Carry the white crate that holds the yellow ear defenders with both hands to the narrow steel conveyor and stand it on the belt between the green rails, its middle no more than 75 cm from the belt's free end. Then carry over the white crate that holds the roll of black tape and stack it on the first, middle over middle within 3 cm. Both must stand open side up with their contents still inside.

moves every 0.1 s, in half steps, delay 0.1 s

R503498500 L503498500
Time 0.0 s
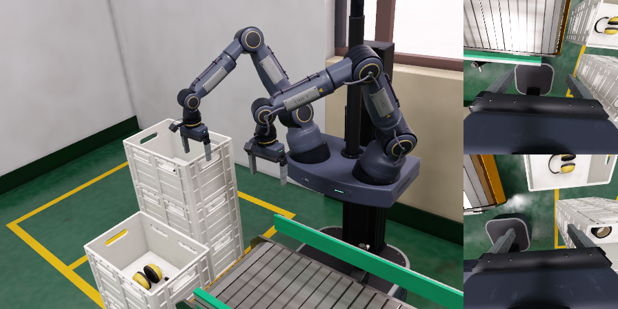C529 R447698610500600500426500567110e506600644 L510686540500600500426500567110e584601546

R502498501499504502500 L499502504500496500500
R499500502499510502495 L493508512503490500497
R496502502499516502500 L486512519507484498500
R494502501498522503491 L479518524510478497497
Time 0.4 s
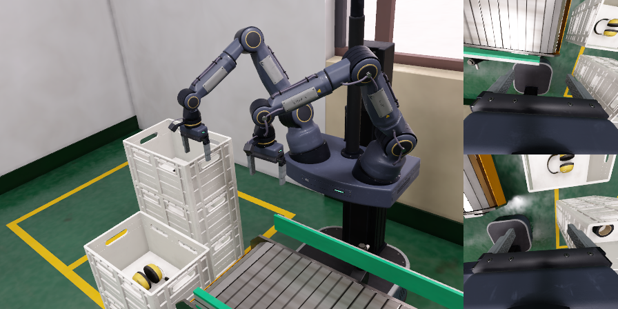C529 R447698611500600499430500571109e507600644 L509687542501600502423500563107e583602547

R493502502496528505500 L474522531510472500500
R494502505495530506496 L471524536512470501500
R490504507495532506500 L468524536513468500500
R485506506498532506496 L467526538513468500495
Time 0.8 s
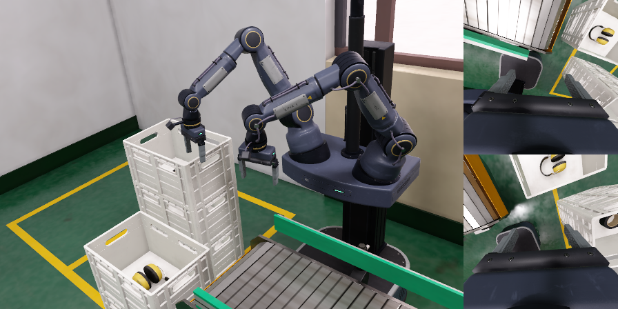C529 R444699611495600497446500584097e507600644 L502693549501599510411496545104e576605548

R481508508498534506500 L464528541513468502500
R476510512497534508496 L461526541513468502497
R471514516498532506500 L461526541512468504500
R468516516498532506496 L461528541512468504500
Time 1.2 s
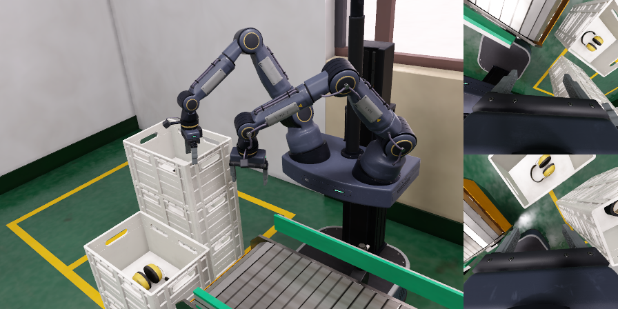C529 R439701614490599497470500595089e506600643 L494699558496598519403492521096e569610550

R464518518500532507500 L461528541512468504500
R462520521500532507496 L459530541512468507495
R458522523500532507500 L456530542511468508500
R454522525500534507496 L455530543511468508497
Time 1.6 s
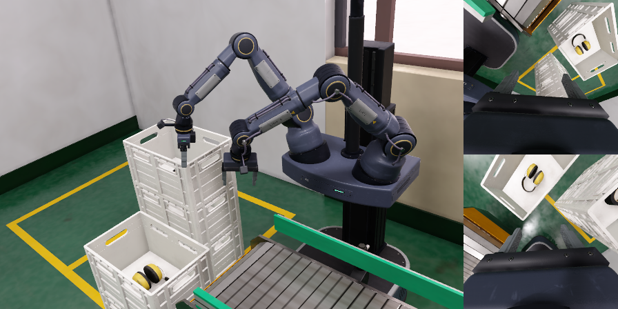C529 R430706618485599499494500600081e501603640 L484706567487596526401488496091e563615552

R451524525501534508500 L453528545511470508500
R450526527501532508496 L452528544511470508500
R448526529501532508500 L449530541510468507500
R444526531501532508496 L443530542508468509495
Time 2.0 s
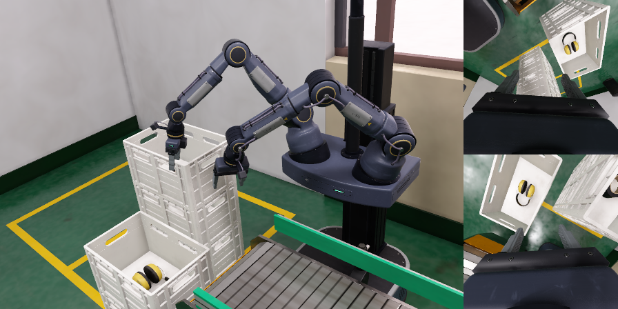C529 R419712624480598504520500598073e494608636 L473713576476592529406484471088e557620557

R440528533502532507500 L437530540509470512500
R439530534502532507496 L431528541508470513500
R434532538502534507500 L424530541506468512500
R429532541502532507496 L417528540506470512495
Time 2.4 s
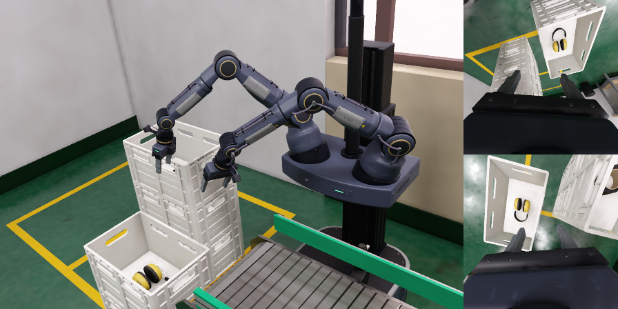C529 R405719631478597511543500590065e485617631 L458720586462588527416480449083e550628564

R429532541505530506500 L415528536506470512500
R435530536504528505500 L424526531504474511500
R450522530504522505500 L441518525503480510500
R466514522502516504500 L458512519501486508500
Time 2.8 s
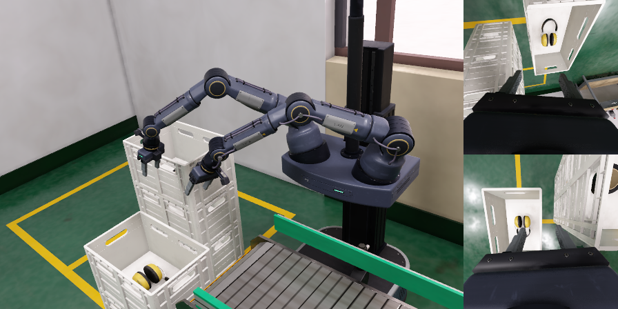C529 R390727640478596519563499578061e474632628 L440726593451584522431477432078e542643575

R482506511500508503500 L477504510501492506500
L492500504
R501498498
hold
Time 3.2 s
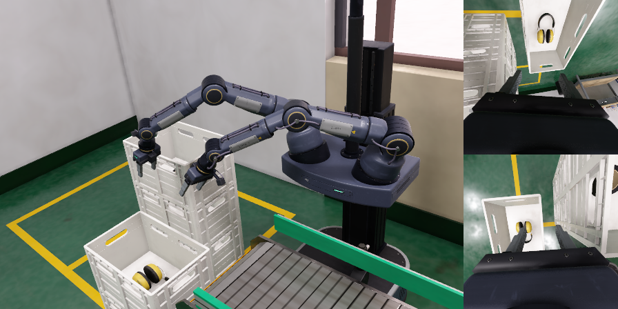C529 R386728642478595521567500574061e470638628 L435727595447583520435476428078e540651579

hold
hold
R503496500
R504494501 L506496499
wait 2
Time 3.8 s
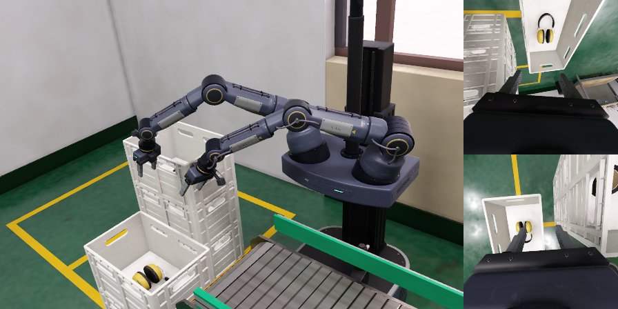C529 R386728642477595521567500574061e470638628 L436727595447583520435475428078e540650579

hold
R503498500
R503504500e497510500 L503504500e498510499
R503512500e497520500 L503514500e498520499
R503522500e499532502 L503524500e500532500
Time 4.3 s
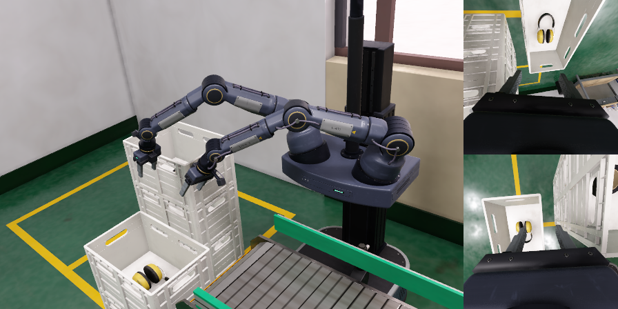C529 R386729642477595521567500574061e470638628 L436728595447583520435475428078e540650579

R503532500e499540502 L503532500e499540502
R503540500e497546500 L503540500e499544502
R502548501e496550499 L503548500e497550500
R502548501e496552499 L503550500e497552500
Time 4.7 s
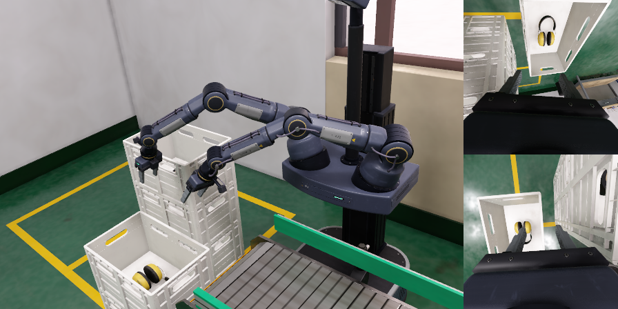C529 R386738642477595521567500574061e470646628 L436737595447583520435475428078e540658579

R503540500e497546500 L503540500e498546499
R503536500e499544502 L504536501e498544499
R503536500e497546500 L503538500e498546499
R502538501e498546499 L503540500e497546500
